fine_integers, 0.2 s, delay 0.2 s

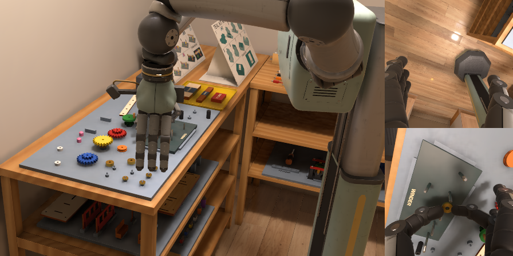R 473 -244 77, 3 0 -100, 98 20 3, 10, tips 0 -17 129, 23 78 145, 0 11 131, -23 78 145. L 447 392 327, 0 0 -100, 0 -100 0, 126, tips 0 76 145, 23 -74 147, 0 -74 147, -23 -74 147. Base. Camera 387 1302 806, -1 -90 -43, -100 -1 6
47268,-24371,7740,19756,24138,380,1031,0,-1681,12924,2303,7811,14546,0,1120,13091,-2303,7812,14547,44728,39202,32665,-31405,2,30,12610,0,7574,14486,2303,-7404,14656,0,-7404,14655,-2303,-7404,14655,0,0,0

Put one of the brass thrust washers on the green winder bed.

47535,-24105,7504,19759,24138,388,0,0,-1093,12612,2303,7802,14554,0,266,12633,-2303,7802,14554,44742,39193,32663,-31404,2,29,12610,0,7574,14486,2303,-7404,14656,0,-7404,14655,-2303,-7404,14655,8,-22,-3
